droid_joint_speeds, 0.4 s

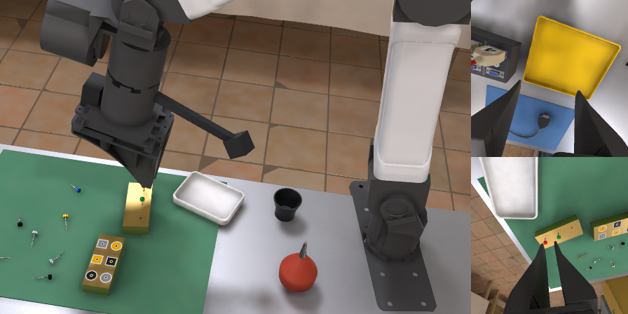R joints -11 8 111 50 88 4, 360 -352 54, 20 -1 -98, 26 97 4, 14. L joints 0 27 72 83 88 -4, 397 297 115, -5 -4 -100, 6 100 -4, 75. Camera 320 157 609, -8 -70 -71, -100 4 8

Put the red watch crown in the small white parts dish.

[-0.03, 0.03, 0.02, -0.06, 0.00, -0.02, 0.81, 0.00, 0.00, 0.00, 0.00, 0.00, 0.00, 0.00]
